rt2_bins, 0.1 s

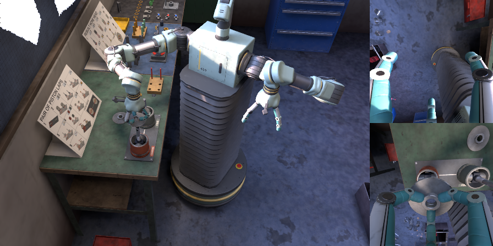R 507 -165 224, 1 -1 -100, -100 6 -1, 30, tips 0 -23 131, 20 11 131, -20 11 131. L 305 368 385, 0 0 -100, 72 -70 0, 142, tips 0 82 147, 71 -41 147, -71 -41 147. Base. Camera 1303 620 1390, -57 -37 -73, -56 83 2

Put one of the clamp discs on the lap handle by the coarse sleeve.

0 126 136 122 128 127 130 228 128 128 128 128 128 128 128 128 128 128 128 128 128 128 128 0 128 128 128 128 128 128 128 128 128 128 128 128
